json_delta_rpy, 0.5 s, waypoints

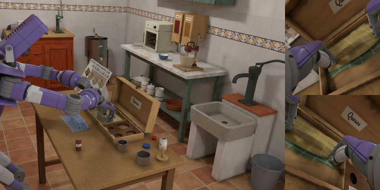R 652 -86 28, 0 0 -100, 100 -1 0, 0, tips 16 39 125, 22 50 126, 8 50 126, -13 47 121. L 653 91 34, 0 0 -100, -100 1 0, 0, tips 15 -46 123, 20 -54 126, 5 -48 124, -13 -50 122. Base. Camera -63 -1680 877, 48 80 -35, 87 -49 8

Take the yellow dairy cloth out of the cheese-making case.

{"right": {"position": {"x": 0.2, "y": 0.1, "z": -0.9}, "thumb": {"thumb_x": 3.6, "thumb_y": 36.0, "thumb_z": -18.0}, "index": {"index_x": -2.9, "index_y": -21.3, "index_z": -10.8}, "middle": {"middle_x": -2.6, "middle_y": -10.8, "middle_z": -6.1}, "ring": {"ring_x": 0.0, "ring_y": 0.7, "ring_z": -0.3}}, "left": {"position": {"x": -8.6, "y": 0.2, "z": 9.0}, "rotation": {"roll": 0.0, "pitch": 0.1, "yaw": 0.0}, "grip": 0.33, "thumb": {"thumb_x": 0.1, "thumb_y": 22.6, "thumb_z": 1.7}, "index": {"index_x": 1.0, "index_y": -16.0, "index_z": 0.0}, "middle": {"middle_x": -1.8, "middle_y": -21.0, "middle_z": 1.6}, "ring": {"ring_x": 0.0, "ring_y": -20.0, "ring_z": 0.0}}, "base": {"forward": 0.0, "left": 0.2, "turn_left": 0.0}}
